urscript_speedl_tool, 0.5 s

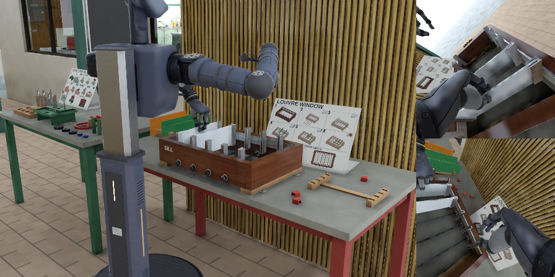R 235 352 1816, 0 100 0, 16 0 99, 20, tips 16 29 124, 24 64 126, 6 65 125, -10 40 66, -21 39 59. L -46 532 1975, 3 100 -2, -71 4 70, 0, tips 14 -40 125, 24 -55 125, 5 -55 125, -10 -43 56, -22 -42 51. Base. Camera 683, 0 28 96, 100 1 0

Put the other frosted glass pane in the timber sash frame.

speedl(in_tool([0.000, 0.000, 0.000, 0.00, 0.00, 0.00]), a=5) # right
rq_move(201) # right
set_thumb([0.000, 0.000, 0.000]) # right
set_index([0.000, 0.000, 0.000]) # right
set_middle([0.000, 0.000, 0.000]) # right
set_ring([0.000, 0.000, 0.000]) # right
set_little([0.000, 0.000, 0.000]) # right
speedl(in_tool([0.002, 0.000, 0.005, 0.00, 0.00, 0.00]), a=5) # left
rq_move(245) # left
set_thumb([-0.002, 0.034, 0.010]) # left
set_index([0.004, -0.018, 0.005]) # left
set_middle([0.001, -0.018, 0.007]) # left
set_ring([0.000, 0.000, 0.000]) # left
set_little([0.000, 0.000, 0.000]) # left
set_base([0.000, 0.000, 0.000])
